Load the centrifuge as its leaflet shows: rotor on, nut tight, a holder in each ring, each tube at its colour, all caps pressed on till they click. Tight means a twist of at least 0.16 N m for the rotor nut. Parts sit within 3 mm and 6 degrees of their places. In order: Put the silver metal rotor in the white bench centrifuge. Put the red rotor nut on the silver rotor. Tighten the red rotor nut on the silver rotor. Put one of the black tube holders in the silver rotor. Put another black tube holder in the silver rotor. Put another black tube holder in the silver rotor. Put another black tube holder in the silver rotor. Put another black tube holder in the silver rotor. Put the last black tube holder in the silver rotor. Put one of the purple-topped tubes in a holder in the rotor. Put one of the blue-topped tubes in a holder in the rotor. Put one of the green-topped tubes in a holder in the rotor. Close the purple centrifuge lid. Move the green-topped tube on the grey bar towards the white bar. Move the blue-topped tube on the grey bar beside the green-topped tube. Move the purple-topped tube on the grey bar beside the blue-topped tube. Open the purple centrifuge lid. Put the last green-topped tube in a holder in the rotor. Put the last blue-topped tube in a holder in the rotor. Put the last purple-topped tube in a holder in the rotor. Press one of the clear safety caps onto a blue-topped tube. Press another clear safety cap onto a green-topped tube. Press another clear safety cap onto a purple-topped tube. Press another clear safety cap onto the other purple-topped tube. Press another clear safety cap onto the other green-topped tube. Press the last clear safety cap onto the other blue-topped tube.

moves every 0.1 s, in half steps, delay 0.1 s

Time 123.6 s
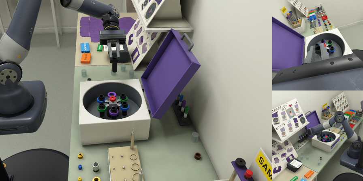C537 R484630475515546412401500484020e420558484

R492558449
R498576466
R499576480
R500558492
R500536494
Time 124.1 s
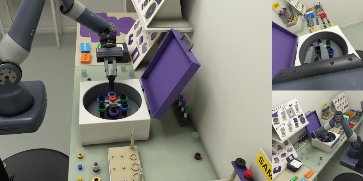C537 R482647465514545412401500484020e424559483

R500516497
hold
hold
hold
hold
R500502497
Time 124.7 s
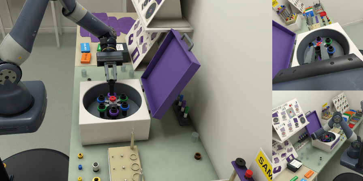C537 R483650465514546412401500484020e427561484

R500508497
R500510497
R500512497
R500512497
R497512497
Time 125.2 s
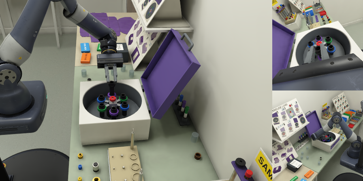C537 R483653465514546412401500484020e428562485

hold
R499500499
hold
hold
R499516499
R499534499
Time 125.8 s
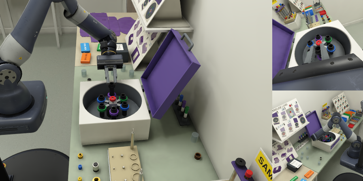C537 R483655465514546412401500484020e429563485

R499540499
R497538500
R497528500
R499518499
R500510497
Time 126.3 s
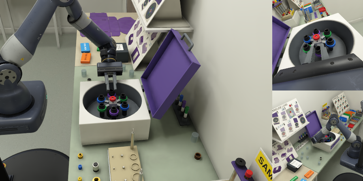C537 R483664465514545412401500484020e433568489

R500504497500500500510
R499500499500500500508
hold
hold
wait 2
R498490511500498500500
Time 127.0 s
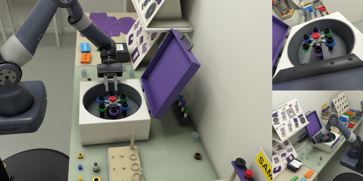C537 R483665465514545412401500484028e434569489

R499482531500494500500
R513476560503484500500
R532472583503474500500
R561476591501466501500
R586488587501458501500
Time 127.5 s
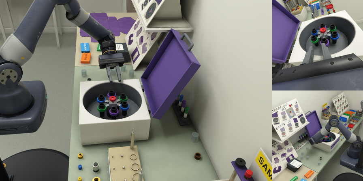C537 R488660481527546416405500469028e429568493

R605498577503452500500
R615504567503448500500
R620510558503446503500
R621516551503448503500
R624520545503450500500
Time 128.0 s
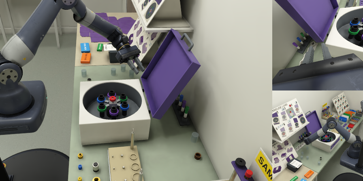C537 R518660500561549437428499430028e433574497

R619524536503454500500
R610528519501464501500
R591530504501474501500
R564524496503482500500
R535516488501490499500
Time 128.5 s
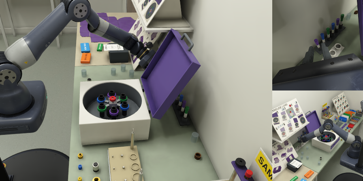C537 R547668507577550460454500411028e444584495

R515508489
hold
hold
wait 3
R498496496
hold
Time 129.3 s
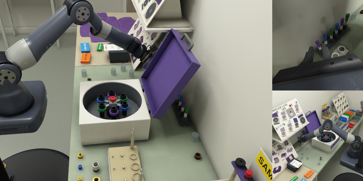C537 R550669506578550463457500410028e447587493

hold
hold
R503502497
R508504494
R518510489501500501500
R525514488
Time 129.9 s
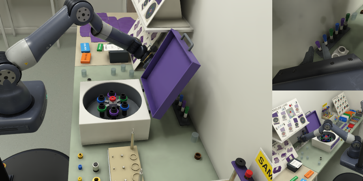C537 R551670505578550463457500410028e448588493

R526516486
R523514486
R515508489
R510504492
hold
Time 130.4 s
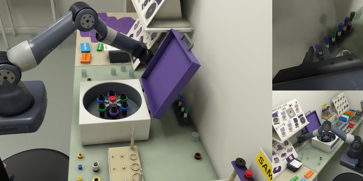C537 R557674502578551463457500410028e452593492

hold
hold
hold
R499498499500500500482
hold
hold
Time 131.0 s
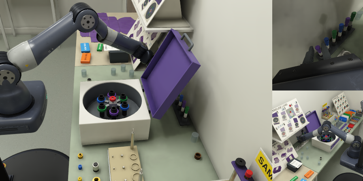C537 R558674502578550463457500410022e452594492

hold
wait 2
R499484499
R497468497
R494456497
R487454499
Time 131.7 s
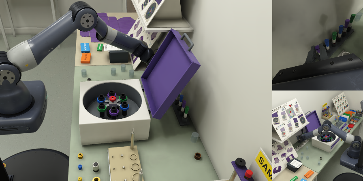C537 R558671502578550463457500410015e451592491

R461468505
R432488509
R407496513
R392494512
R387480500
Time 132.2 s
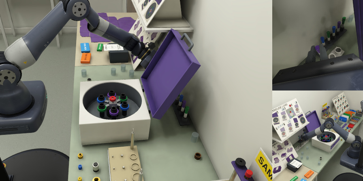C537 R544665504578550463457500410015e443580492

R389462485500504500500
R398446472500510500500
R405436462499516501500
R412426455499522501500
R418422447500526500500
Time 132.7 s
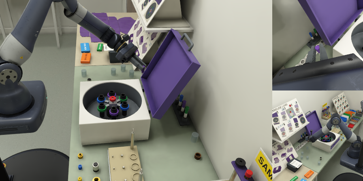C537 R515654501576550459452500412015e425563489

R423426436501528501500
R427434425501530501500
R434446410499534501500
R444464395499534501500
R459486384500532500500
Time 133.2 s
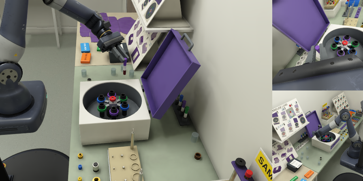C537 R495636483562551441431500428015e409550476

R473506381500530500500
R484520378499526501500
R490526383500522500500
R492526398500516500500
R493526415500508500500
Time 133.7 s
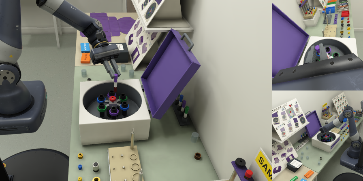C537 R488638451545551427415500447015e408547466

R496524448500504500500
R497522473
R500512492
hold
hold
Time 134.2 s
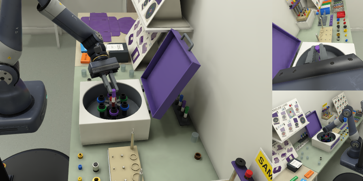C537 R487644438542551425413500451015e412548464

hold
hold
R500500500
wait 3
R503504500
R506506500
R503510500
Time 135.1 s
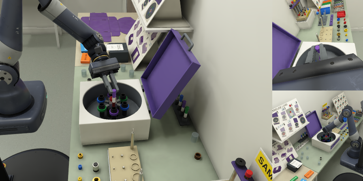C537 R487645438542551425413500451015e412548464

R499512499
R499514499
R499514499
hold
hold
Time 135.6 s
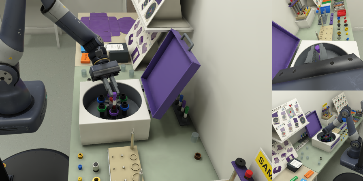C537 R488648438542551425413500451015e415550465

hold
R500514500
R500530497
R500536497
R499536499
R499534499
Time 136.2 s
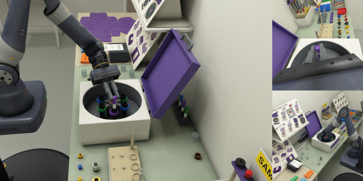C537 R488653438542551425413500451015e420552467

R499534499
R499526499
R499516499
R499508499
R500504497500500500510
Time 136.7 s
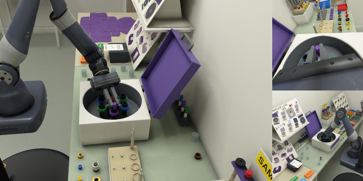C537 R488661438542551425413500451015e426556469

R501502499500500500508
hold
hold
hold
hold
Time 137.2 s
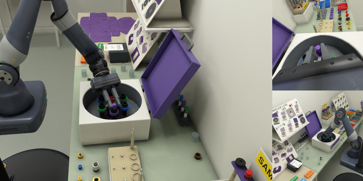C537 R488662438542551425413500451023e427556469

hold
hold
R497498500
R492492512
R489482527501498499505
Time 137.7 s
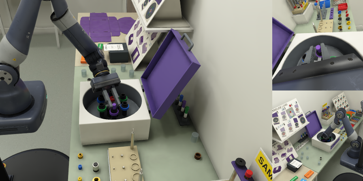C537 R488662438542551425413500451023e427556469

R495472555
R502464581499498499500
R514462600499496499500
R525462606499496499500
R533468609500494500500
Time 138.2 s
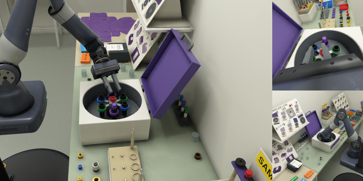C537 R488654456544550426414501449028e421555476

R540476607500494500500
R550492602499494499500
R560510598499492499500
R568532583499492499500
R575548572499492499500
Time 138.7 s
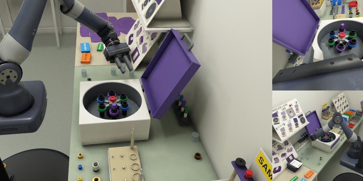C537 R501650486548549428417500444028e425562489

R585556561499492499500
R590552552500492497500
R601538543500492497500
R609522535499492499500
R614512517499494499500
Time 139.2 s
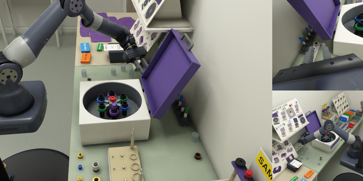C537 R524663503553548430421500439028e440584501

R612508499500494497500
R595512476
R575520460
R548520462
R527516470
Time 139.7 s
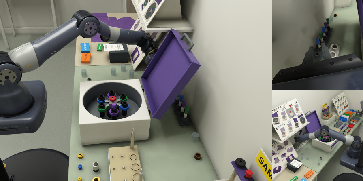C537 R551668502556547432423500437028e453605500

R509506484
R503500494
hold
hold
hold
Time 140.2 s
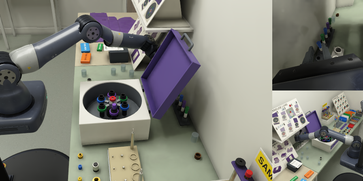C537 R555670498556547432423500436028e455608498

hold
R498496496
hold
R497498497
hold
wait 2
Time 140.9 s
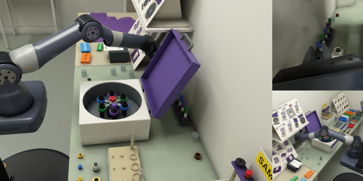C537 R555670498557547432423500436028e455608498

R500500494
R502504489
R508510483
R513512477
R514512475501500501500
R513510480
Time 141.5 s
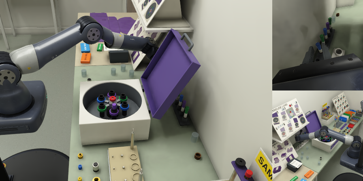C537 R557672495556547432423500436028e456609497

R508508485500500500500
R505506488
hold
hold
hold
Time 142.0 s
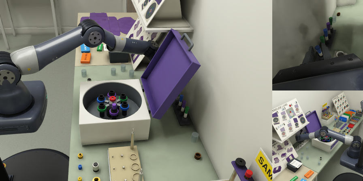C537 R559674492556547432423500436028e458611495

R499498499500500500482
hold
hold
hold
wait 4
R499482499
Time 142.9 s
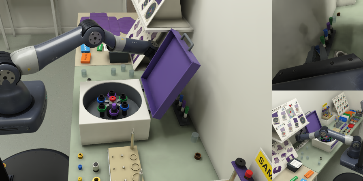C537 R559674492556547432423500436015e458612495

R499466499
R494456500
R489458503
R468472517
R443490532
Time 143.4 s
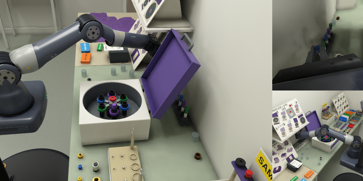C537 R557666493556547432423500436015e456606495

R419498548
R403494553
R397480542500502500500
R394464528
R397446506501504501500
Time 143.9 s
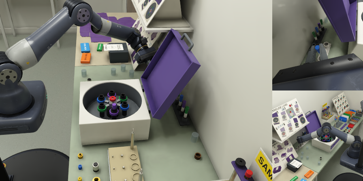C537 R534663505556547432423500436015e445592501

R403434487501506501500
R411426473500508500500
R415420463499506501500
R420424448499506501500
R426432433500508500500
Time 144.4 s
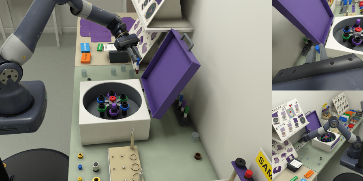C537 R509644500554547430421500439015e428569496

R439452412500508500500
R453472395500508500500
R474496387500506500500
R489514384501506501500
R499524383501506501500
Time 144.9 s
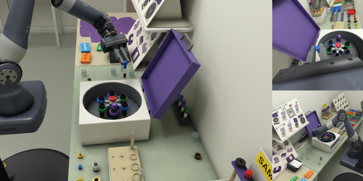C537 R496636475550547427417500444015e416554480

R502526388500504500500
R504524401
R506516422500502500500
R506512449
R503510473500502500500
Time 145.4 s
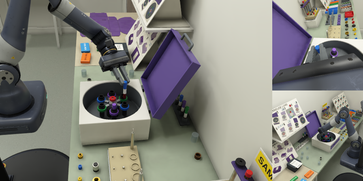C537 R498642449547548426415500447015e418552470

R501506490
hold
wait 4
R500500500
hold
hold
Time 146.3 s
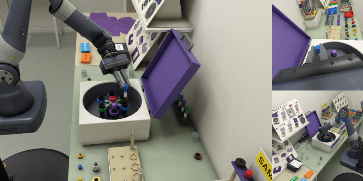C537 R498644447547548425415500447015e419552469

hold
R499502499
R499506499
R499510499
R499512499
R499512499
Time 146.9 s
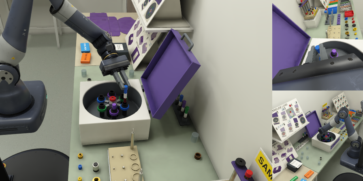C537 R498646447547548425415500447015e420553469

R499512499
hold
hold
hold
R500514497
R500530497
